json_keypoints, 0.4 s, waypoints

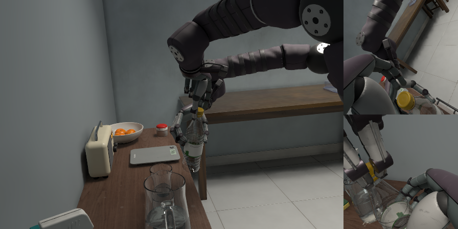R 626 0 1022, -49 53 -69, 65 75 12, 49, tips 15 9 140, 21 72 141, 4 74 141, -13 72 136, -28 68 120. L 597 11 1125, 23 -11 -97, -26 95 -17, 61, tips 15 -4 140, 24 -80 141, 6 -80 140, -9 -32 70, -23 -31 63. Camera 115 723 1358, 61 -74 -27, -78 -62 -6
{"right": {"points": [684.1, -63.4, 1105.2, 603.4, -25.5, 1017.9, 648.1, 26.1, 1026.0], "thumb": [15.4, 9.3, 139.9], "index": [21.2, 72.2, 140.8], "middle": [4.1, 74.0, 140.8], "ring": [-13.0, 71.8, 136.1], "little": [-27.6, 68.2, 120.4]}, "left": {"points": [569.6, 23.9, 1240.8, 586.3, 49.3, 1118.0, 607.1, -27.4, 1131.4], "thumb": [15.3, -4.2, 139.7], "index": [23.9, -79.8, 140.5], "middle": [6.5, -79.7, 140.2], "ring": [-8.9, -32.0, 69.7], "little": [-22.5, -31.4, 62.9]}}

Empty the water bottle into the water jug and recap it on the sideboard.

{"right": {"points": [684.2, -63.4, 1105.3, 608.1, -20.1, 1018.8, 643.5, 20.6, 1025.2], "thumb": [17.4, 42.3, 132.9], "index": [19.7, 52.9, 135.7], "middle": [4.0, 63.2, 137.5], "ring": [-11.9, 67.7, 134.7], "little": [-27.7, 69.0, 120.4]}, "left": {"points": [554.7, 32.2, 1275.6, 571.4, 57.7, 1152.7, 592.2, -19.1, 1166.1], "thumb": [15.2, -4.5, 139.0], "index": [24.2, -80.7, 140.4], "middle": [6.5, -79.6, 140.2], "ring": [-8.9, -32.0, 69.8], "little": [-22.5, -31.3, 63.0]}}
